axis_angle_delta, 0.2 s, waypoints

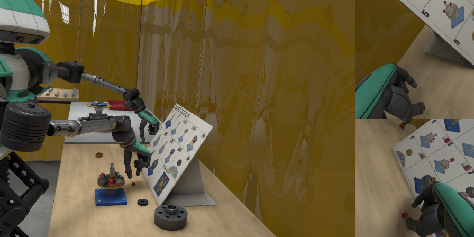R 484 -45 905, 1 -1 -100, 64 77 0, 12, tips 15 28 124, 15 66 125, 6 44 74, -10 40 67, -21 40 59. L 525 332 925, -1 1 -100, -97 24 1, 20, tips 15 -22 124, 15 -71 126, 6 -44 74, -10 -40 66, -21 -39 60. Base. Camera 532 -1151 1337, 8 98 -20, 99 -6 9

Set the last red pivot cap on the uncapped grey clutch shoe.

right position: 0.0 0.0 0.0; gripper: 1.2; thumb: 0.0 -0.1 0.0; index: 0.0 0.0 0.0; middle: 0.0 0.0 -0.1; ring: 0.0 0.0 0.0; little: 0.0 0.0 0.0
left position: 4.6 5.8 -0.7; rotation: 0.07 0.01 -1.00 5.1; gripper: 2.0; thumb: 0.0 0.0 0.0; index: 0.0 0.0 0.0; middle: 0.0 0.0 0.0; ring: 0.0 0.0 -0.1; little: -0.1 0.0 -0.1
base: 0.0 -0.1 -0.1
